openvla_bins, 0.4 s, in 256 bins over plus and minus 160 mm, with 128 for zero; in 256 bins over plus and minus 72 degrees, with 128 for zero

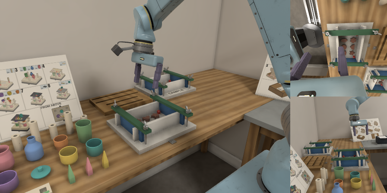R -23 -57 683, -16 96 22, -72 -27 64, 72. Camera 1251, -1 -92 -39

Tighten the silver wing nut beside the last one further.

127 121 128 127 129 129 254
